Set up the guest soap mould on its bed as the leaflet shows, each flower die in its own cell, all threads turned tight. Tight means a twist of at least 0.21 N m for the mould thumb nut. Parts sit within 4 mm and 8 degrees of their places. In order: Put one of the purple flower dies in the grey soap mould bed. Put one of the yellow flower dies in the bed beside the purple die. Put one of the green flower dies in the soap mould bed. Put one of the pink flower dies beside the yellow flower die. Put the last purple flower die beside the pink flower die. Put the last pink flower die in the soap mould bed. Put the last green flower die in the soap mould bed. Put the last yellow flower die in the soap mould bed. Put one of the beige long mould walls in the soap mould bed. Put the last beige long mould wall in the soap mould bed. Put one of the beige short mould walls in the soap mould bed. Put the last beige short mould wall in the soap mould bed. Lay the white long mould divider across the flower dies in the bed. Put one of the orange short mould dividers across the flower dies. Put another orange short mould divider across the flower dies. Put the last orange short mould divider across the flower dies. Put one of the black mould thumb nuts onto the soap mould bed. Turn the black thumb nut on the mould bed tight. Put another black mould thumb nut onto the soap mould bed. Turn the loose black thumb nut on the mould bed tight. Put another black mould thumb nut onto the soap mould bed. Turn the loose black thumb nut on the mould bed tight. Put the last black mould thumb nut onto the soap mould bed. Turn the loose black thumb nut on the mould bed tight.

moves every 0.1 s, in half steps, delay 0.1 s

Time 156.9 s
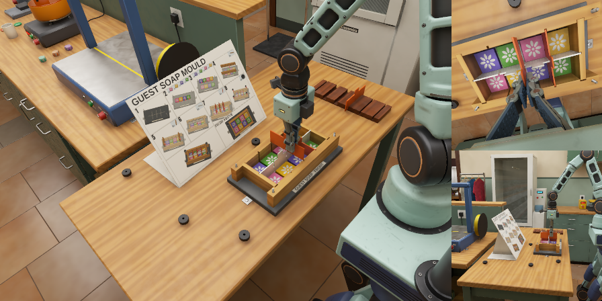C545 R528665417501600500572499570002e573528386

R499508496
hold
R499508498
hold
R501510497
R501514497
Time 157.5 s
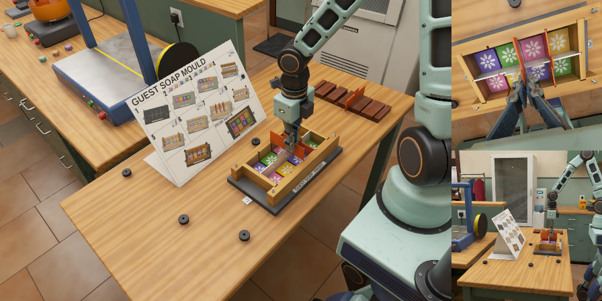C545 R528665417501600500572499570002e573528386

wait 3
R501498497
R499484498
R500482500
hold
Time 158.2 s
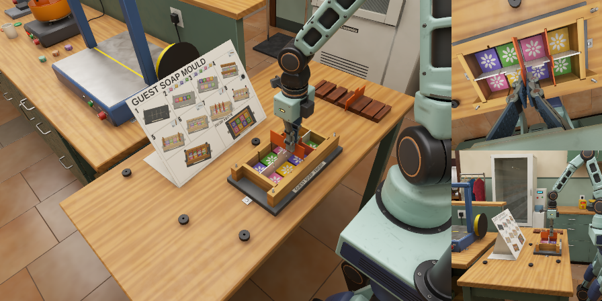C545 R528665417501600500572499570002e573527384

hold
hold
R500504500
R499510498
